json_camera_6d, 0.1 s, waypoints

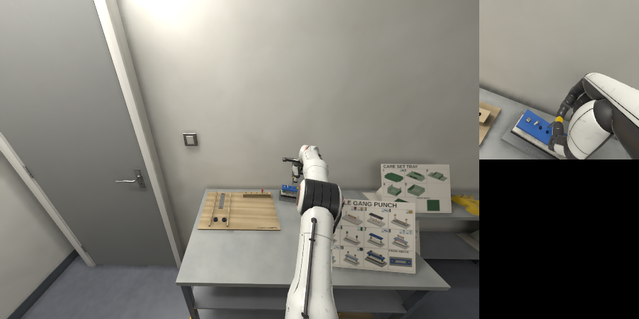R 354 131 1041, -1 87 49, 23 -48 85, 1, tips 24 50 154, 26 81 157, 9 63 92, -14 59 82, -31 58 74. Base. Camera 756, 0 -89 -46
{"arm": {"position": [0.354, 0.131, 1.041], "rotation": [-0.974, -0.117, 0.193, 0.226, -0.477, 0.850], "gripper": 0.001, "thumb": [0.024, 0.050, 0.154], "index": [0.026, 0.081, 0.157], "middle": [0.009, 0.063, 0.092], "ring": [-0.014, 0.059, 0.082], "little": [-0.031, 0.058, 0.074]}, "base": [0.000, 0.000, 0.000]}

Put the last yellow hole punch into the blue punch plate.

{"arm": {"position": [0.367, 0.139, 1.045], "rotation": [-0.976, -0.107, 0.190, 0.218, -0.479, 0.850], "gripper": 0.000, "thumb": [0.024, 0.053, 0.153], "index": [0.026, 0.078, 0.155], "middle": [0.009, 0.062, 0.092], "ring": [-0.015, 0.060, 0.082], "little": [-0.030, 0.058, 0.075]}, "base": [0.000, 0.000, 0.000]}
